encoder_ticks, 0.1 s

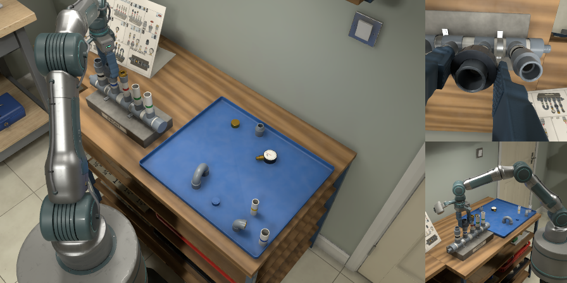R joints -42 38 73 0 70 57, 509 432 203, -1 0 -100, 26 96 -1, 56. Torso joints 96. Base. Camera -138 -607 1209, 48 40 -78, 65 -76 1
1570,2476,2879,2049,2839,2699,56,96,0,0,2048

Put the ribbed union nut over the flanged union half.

1577,2478,2879,2049,2833,2851,54,96,0,0,2048
